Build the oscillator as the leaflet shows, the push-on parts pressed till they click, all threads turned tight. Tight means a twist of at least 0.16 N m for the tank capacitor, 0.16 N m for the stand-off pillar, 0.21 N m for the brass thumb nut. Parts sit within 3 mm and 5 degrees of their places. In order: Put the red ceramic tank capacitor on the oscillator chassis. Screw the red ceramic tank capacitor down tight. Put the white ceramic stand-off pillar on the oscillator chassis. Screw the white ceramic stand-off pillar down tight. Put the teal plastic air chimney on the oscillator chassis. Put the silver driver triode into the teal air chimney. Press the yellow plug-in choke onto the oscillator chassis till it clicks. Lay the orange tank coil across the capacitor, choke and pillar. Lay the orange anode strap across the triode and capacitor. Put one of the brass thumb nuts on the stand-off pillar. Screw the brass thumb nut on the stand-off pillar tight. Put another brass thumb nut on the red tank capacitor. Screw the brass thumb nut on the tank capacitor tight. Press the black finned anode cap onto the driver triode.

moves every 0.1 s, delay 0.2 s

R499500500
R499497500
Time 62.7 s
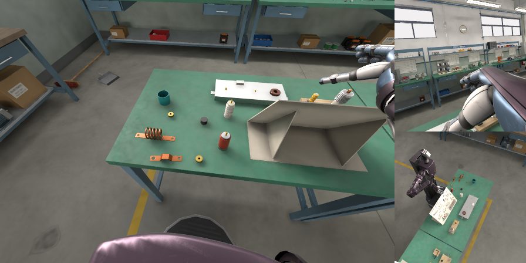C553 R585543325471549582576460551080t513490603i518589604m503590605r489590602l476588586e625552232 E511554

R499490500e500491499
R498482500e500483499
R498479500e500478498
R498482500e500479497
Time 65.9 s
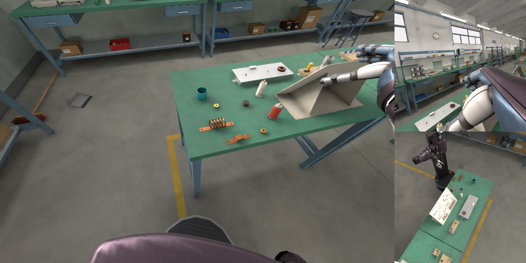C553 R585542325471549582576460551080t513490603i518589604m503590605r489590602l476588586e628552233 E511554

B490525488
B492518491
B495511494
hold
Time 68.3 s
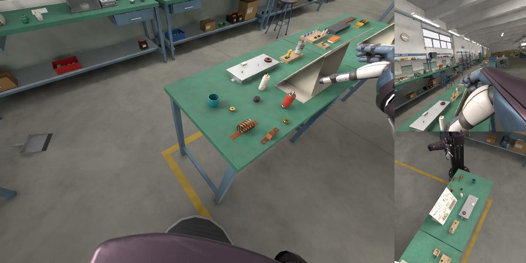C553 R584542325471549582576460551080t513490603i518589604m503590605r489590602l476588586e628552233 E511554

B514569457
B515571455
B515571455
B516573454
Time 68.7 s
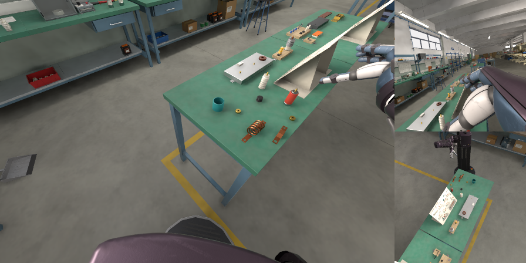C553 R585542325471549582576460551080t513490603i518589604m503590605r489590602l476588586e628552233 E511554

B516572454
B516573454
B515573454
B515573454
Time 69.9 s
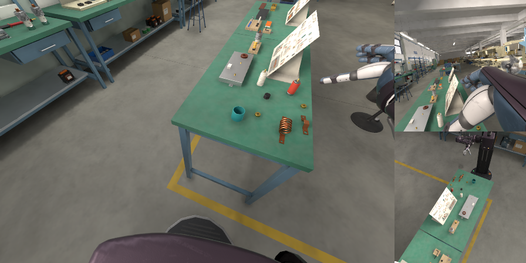C553 R585542325471549582576460551080t513490603i518589604m503590605r489590602l476588586e628552233 E511554

B512558464
B511554466
B510551467
B509548470
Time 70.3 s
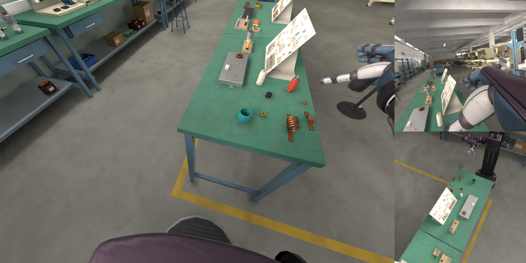C553 R585542325471549582576460551080t513490603i518589604m503590605r489590602l476588586e628552232 E511554

B509545472
B508541474
B507537476
B506533479
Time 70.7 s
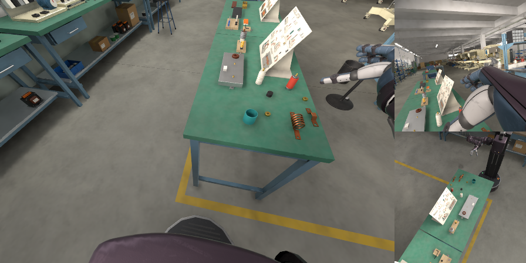C553 R585542325471549582576460551080t513490603i518589604m503590605r489590602l476588586e627552232 E511554

B506530481
B505526484
B504521487
B503517490
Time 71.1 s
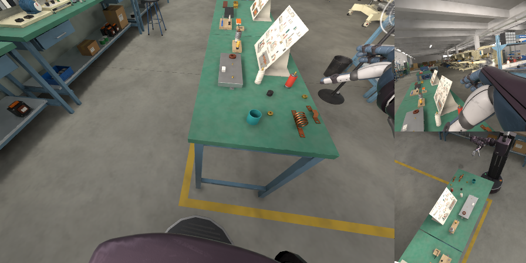C553 R585542325471549582576460551080t513490603i518589604m503590605r489590602l476588586e626552232 E511554

B502512492
B501508495
hold
hold
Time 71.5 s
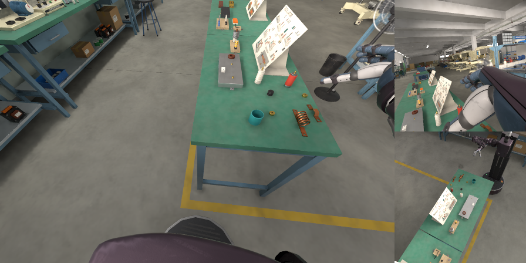C553 R585542325471549582576460551080t513490603i518589604m503590605r489590602l476588586e626552231 E511554

hold
hold
hold
hold
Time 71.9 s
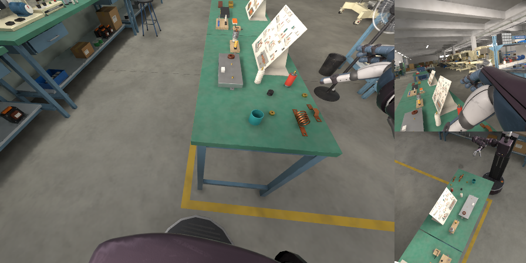C553 R585543325471549582576460551080t513490603i518589604m503590605r489590602l476588586e624552232 E511554

B501503500
B504509500
B508517500
B512525500
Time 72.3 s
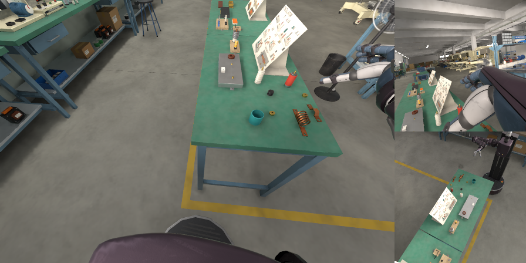C553 R584543325471549582576460551080t513490603i518589604m503590605r489590602l476588586e624552232 E511554

B515532500
B518539500
B520545500
B522549500
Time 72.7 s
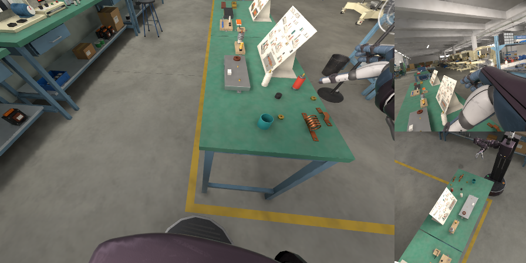C553 R584543325471549582576460551080t513490603i518589604m503590605r489590602l476588586e626552231 E511554

B525554500
B527558500
B528560500
B529562500
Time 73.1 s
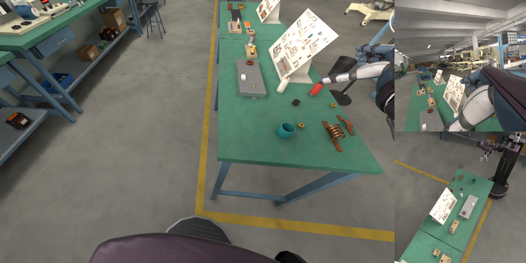C553 R584542325471549582576460551080t513490603i518589604m503590605r489590602l476588586e627552231 E511554

B529562500
B529563500
B528562500
B527559500
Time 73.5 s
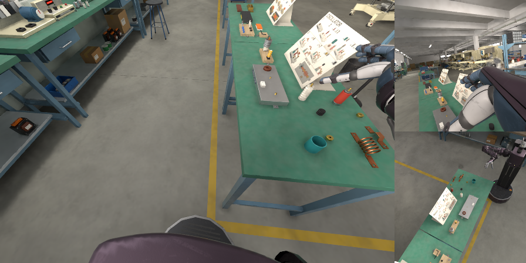C553 R585543325471549582576460551080t513490603i518589604m503590605r489590602l476588586e628552230 E511554

B526555500
B524552500
B522547500
B519542499
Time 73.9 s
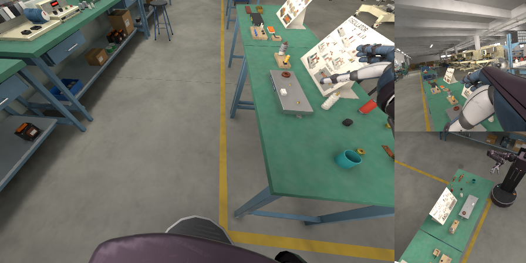C553 R585542325471549582576460551080t513490603i518589604m503590605r489590602l476588586e628552230 E511554

B516535499
B513528500
B510521500
B506513500
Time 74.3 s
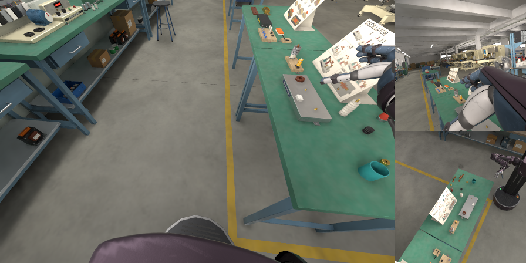C553 R585542325471549582576460551080t513490603i518589604m503590605r489590602l476588586e627552230 E511554

hold
B503502498
B508503493
B515507486
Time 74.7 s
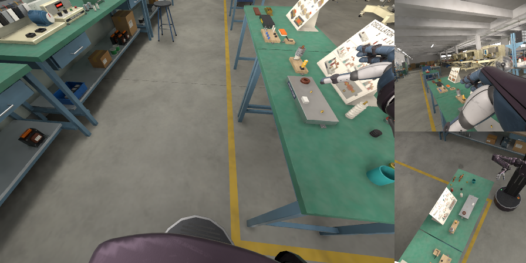C553 R585543325471549582576460551080t513490603i518589604m503590605r489590602l476588586e625552231 E511554

B521510481
B527512475
B532514470
B538516465
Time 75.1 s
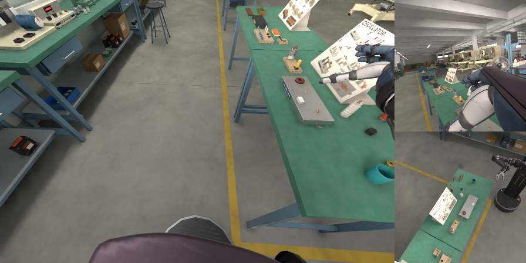C553 R584542325471549582576460551080t513490603i518589604m503590605r489590602l476588586e625552232 E511554

B543518460
B548520456
B552522452
B556523449
